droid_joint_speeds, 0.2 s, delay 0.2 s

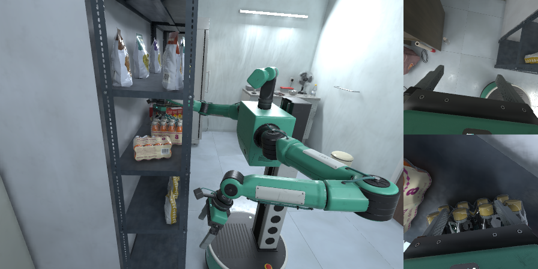R joints 72 51 -52 79 76 -101 -18, 690 -414 1008, 15 11 -98, 65 -76 2, 98. L joints 76 110 -82 129 -98 62 -158, 397 532 949, 39 0 -92, -1 -100 0, 110. Torso joints 595. Base. Camera 464 1049 1518, -7 -92 -38, -100 5 6

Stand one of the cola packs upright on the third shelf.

[0.00, 0.00, 0.00, 0.00, 0.00, 0.00, 0.00, 0.43, 0.00, 0.00, 0.00, 0.00, 0.00, 0.00, 0.00, 0.00, 0.000, 0.000, 0.000, 0.00]
